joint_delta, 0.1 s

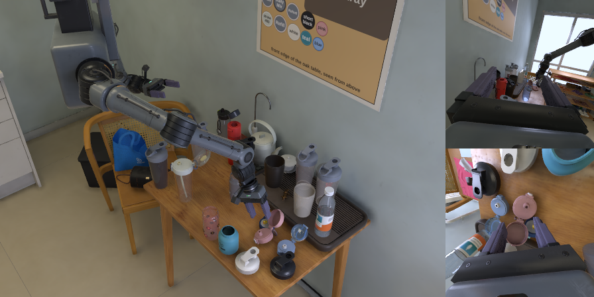R joints 81 47 -124 72 -43 -15 69, 565 -471 123, 27 -26 -93, -71 60 -37, 56. L joints 5 72 -83 131 49 24 -148, 312 147 352, 70 -70 18, -71 -71 0, 94. Torso joints 538. Base. Camera 194 -1639 1410, 15 77 -62, 98 -21 -2

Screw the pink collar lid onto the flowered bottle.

R499500500498502501499531
